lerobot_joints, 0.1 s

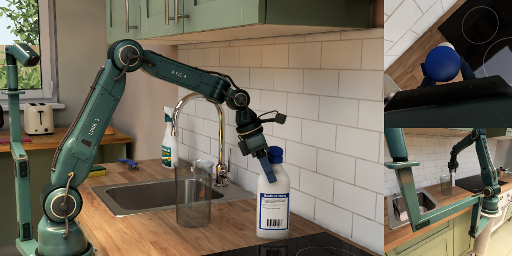R joints 12 21 95 14 41 14, 511 -158 1081, 32 -25 -91, -60 -80 0, 48. Camera -323 -1019 1379, 55 82 -14, 83 -56 0
{"j1.pos": 11.6, "j2.pos": 21.1, "j3.pos": 95.1, "j4.pos": 13.5, "j5.pos": 41.1, "j6.pos": 14.2, "grip.pos": 44}

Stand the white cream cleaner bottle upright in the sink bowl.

{"j1.pos": 11.1, "j2.pos": 20.8, "j3.pos": 94.3, "j4.pos": 14.1, "j5.pos": 42.3, "j6.pos": 14.1, "grip.pos": 38}
